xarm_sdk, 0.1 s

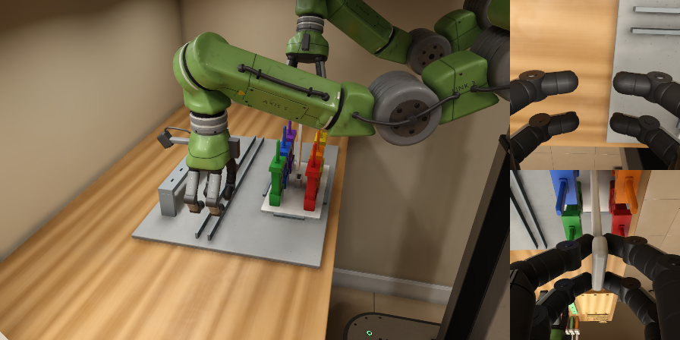R 401 2 239, 0 44 -90, -100 0 0, 1, tips 18 -6 146, 18 11 146, -18 11 146, -18 -8 146. L 512 297 139, 0 0 -100, 0 -100 0, 24, tips 19 20 130, 18 -20 130, -18 -20 131, -18 20 131. Base. Camera 297 865 549, 21 -85 -49, -97 -24 0
right.set_servo_cartesian([400.8, 2.2, 239.1, -180.0, 26.0, -90.2])
right.set_gripper_position(6)
right.move_thumb(18.3, -5.5, 145.6)
right.move_index(18.4, 11.4, 145.8)
right.move_middle(-18.4, 11.1, 146.0)
right.move_ring(-18.4, -7.9, 145.6)
left.set_servo_cartesian([512.3, 297.4, 138.7, 179.9, -0.2, 0.0])
left.set_gripper_position(161)
left.move_thumb(18.8, 20.0, 130.1)
left.move_index(18.4, -20.0, 130.4)
left.move_middle(-18.4, -20.2, 130.8)
left.move_ring(-18.4, 20.3, 130.5)
base.move(0.0, 0.0, 0.0)

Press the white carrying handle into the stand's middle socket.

right.set_servo_cartesian([401.3, 3.0, 237.8, -180.3, 26.0, -90.1])
right.set_gripper_position(0)
right.move_thumb(18.3, 23.1, 126.1)
right.move_index(18.4, -31.4, 114.1)
right.move_middle(-18.4, -32.5, 113.8)
right.move_ring(-18.4, 32.5, 115.2)
left.set_servo_cartesian([512.6, 297.5, 138.5, 179.9, -0.1, 0.0])
left.move_index(18.4, -20.3, 129.9)
left.move_middle(-18.4, -20.9, 130.6)
left.move_ring(-18.4, 20.5, 130.5)
base.move(0.0, -0.1, 0.0)
